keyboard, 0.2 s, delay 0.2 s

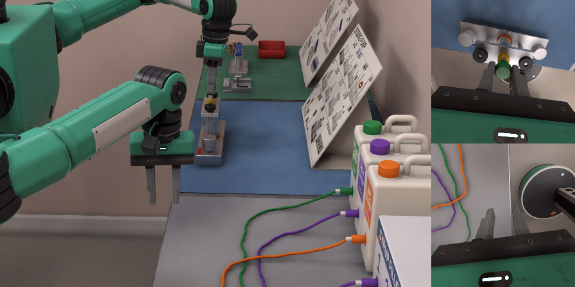R -96 604 1149, 0 100 1, -100 0 -5, 31. L -14 590 1725, -9 100 1, -5 1 -100, 28. Base. Camera 760, 0 40 92, 100 0 0

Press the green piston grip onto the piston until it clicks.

L> z16
